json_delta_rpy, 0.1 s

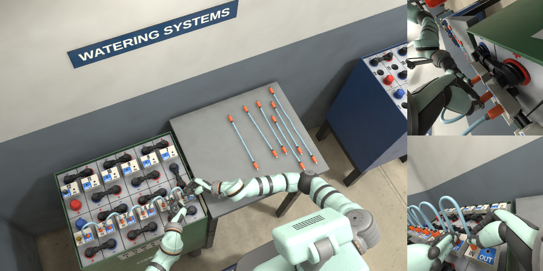R 477 191 925, -6 90 -43, 100 7 1, 0, tips 12 33 105, 14 48 107, 5 38 52. L 475 249 925, 94 13 -31, -14 99 0, 0, tips 13 -32 104, 13 -48 106, 5 -38 52. Base. Camera 34 356 2394, 39 -21 -90, -43 -90 2

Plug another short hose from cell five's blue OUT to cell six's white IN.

{}
